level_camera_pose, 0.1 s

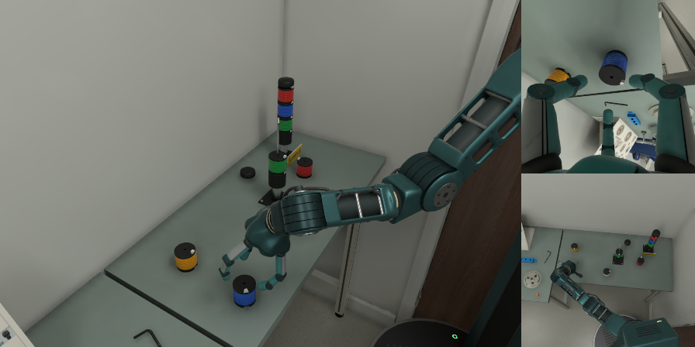R -37 627 560, -43 90 -3, 5 -1 -100, 71, tips 0 -44 152, 38 22 152, -38 22 152. Camera 718, 0 56 83, 100 1 0
R491657390457590497505499400071t500500500i500500500m500500500

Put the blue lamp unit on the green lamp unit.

R491657390457590497505499400072
